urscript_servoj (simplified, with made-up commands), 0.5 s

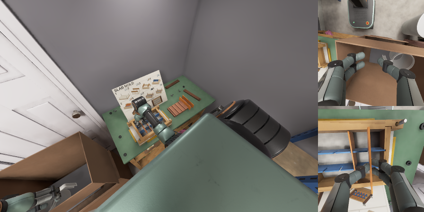R joints 12 -6 87 0 -98 -86, 483 -178 960, 0 10 -100, 5 99 10, 0, tips 0 -9 145, 12 6 146, -12 6 146. L joints -9 57 134 65 -101 -51, 337 311 1141, 0 -13 -99, -2 99 -13, 28, tips 0 23 145, 12 -22 146, -12 -22 146. Torso joints 934. Base. Camera 110 -45 1687, 46 -38 -80, -63 -77 0
right: servoj([0.2053, -0.0980, 1.5126, 0.0013, -1.7140, -1.5010])
right: rq_move(255)
right: set_thumb([0.000, -0.009, 0.145])
right: set_index([0.012, 0.006, 0.146])
right: set_middle([-0.012, 0.006, 0.146])
left: servoj([-0.1512, 0.9911, 2.3352, 1.1403, -1.7590, -0.8839])
left: rq_move(199)
left: set_thumb([0.000, 0.023, 0.145])
left: set_index([0.012, -0.022, 0.146])
left: set_middle([-0.012, -0.022, 0.146])
set_torso([0.934])
set_base([0.000, 0.000, 0.0000])

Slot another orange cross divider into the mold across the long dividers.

right: servoj([0.2020, -0.0932, 1.4526, 0.0060, -1.6505, -1.5020])
right: set_thumb([0.000, 0.004, 0.138])
right: set_index([0.012, -0.004, 0.141])
right: set_middle([-0.012, -0.004, 0.142])
set_base([0.000, 0.000, 0.0001])
